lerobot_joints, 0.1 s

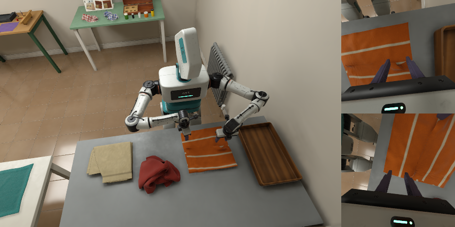R joints 94 24 -87 117 95 -87 -6, 344 -30 68, 0 8 -100, 99 16 1, 45. L joints 93 48 -88 107 100 -97 -120, 410 212 68, -13 0 -99, -1 100 0, 58. Torso joints 269. Base. Camera 886 -160 1143, -58 4 -82, 12 99 -4
{"right_j1.pos": 93.9, "right_j2.pos": 24.4, "right_j3.pos": -87.5, "right_j4.pos": 117.1, "right_j5.pos": 95.0, "right_j6.pos": -87.5, "right_j7.pos": -6.2, "right_grip.pos": 35, "left_j1.pos": 93.2, "left_j2.pos": 48.1, "left_j3.pos": -88.3, "left_j4.pos": 106.8, "left_j5.pos": 99.8, "left_j6.pos": -97.1, "left_j7.pos": -119.9, "left_grip.pos": 45, "t1.pos": 268.7, "forward.pos": 0.0, "left.pos": 0.0, "turn_left.pos": 0.0}

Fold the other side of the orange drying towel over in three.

{"right_j1.pos": 93.3, "right_j2.pos": 23.9, "right_j3.pos": -87.2, "right_j4.pos": 117.6, "right_j5.pos": 95.2, "right_j6.pos": -88.3, "right_j7.pos": -14.5, "right_grip.pos": 35, "left_j1.pos": 92.9, "left_j2.pos": 50.9, "left_j3.pos": -88.0, "left_j4.pos": 111.3, "left_j5.pos": 99.6, "left_j6.pos": -96.7, "left_j7.pos": -117.9, "left_grip.pos": 43, "t1.pos": 268.8, "forward.pos": -0.2, "left.pos": 0.0, "turn_left.pos": 0.0}
